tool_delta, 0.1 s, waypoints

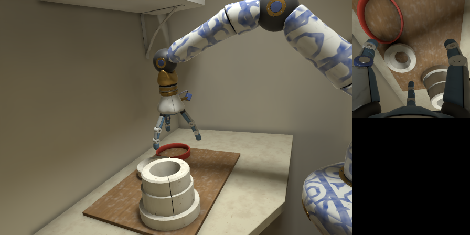R -38 283 763, -1 100 7, 28 7 -96, 142, tips 0 -82 147, 71 41 147, -71 41 146. Base. Camera 420, -3 27 96, 99 11 0

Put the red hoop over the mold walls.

R511443527496499523500t500500500i500500500m500500500 B500500500
